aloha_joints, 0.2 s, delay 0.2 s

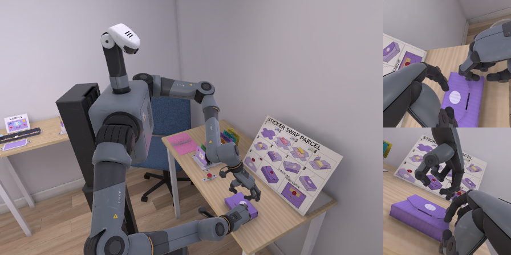R joints -6 57 -40 105 -1 2 57, 481 -186 34, 26 43 -86, 83 36 43, 5, tips 17 31 107, 25 61 109, 6 44 75, -13 41 67. L joints 79 23 -99 96 49 -60 83, 498 -108 80, -19 12 -97, -91 35 22, 56, tips 17 -23 108, 26 -69 109, 6 -121 122, -13 -40 67. Torso joints 725. Base. Camera 300 -827 852, 0 86 -50, 100 -3 -5
[1.371, 0.410, -1.736, 1.680, 0.861, -1.052, 1.456, 0.58, 0.017, -0.023, 0.108, 0.026, -0.069, 0.109, 0.006, -0.121, 0.122, -0.013, -0.040, 0.067, -0.111, 0.995, -0.702, 1.833, -0.017, 0.040, 1.002, 0.05, 0.017, 0.031, 0.107, 0.025, 0.061, 0.109, 0.006, 0.044, 0.075, -0.013, 0.041, 0.067, 0.725, 0.000, 0.000, 0.000]

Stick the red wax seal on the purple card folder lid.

[1.344, 0.521, -1.764, 1.804, 0.762, -1.008, 1.451, 0.27, 0.017, -0.019, 0.107, 0.027, -0.074, 0.109, 0.006, -0.044, 0.081, -0.013, -0.040, 0.067, -0.162, 1.013, -0.648, 1.845, -0.030, 0.099, 0.975, 0.16, 0.017, 0.023, 0.107, 0.026, 0.070, 0.109, 0.006, 0.044, 0.075, -0.013, 0.041, 0.067, 0.725, 0.000, 0.000, 0.000]
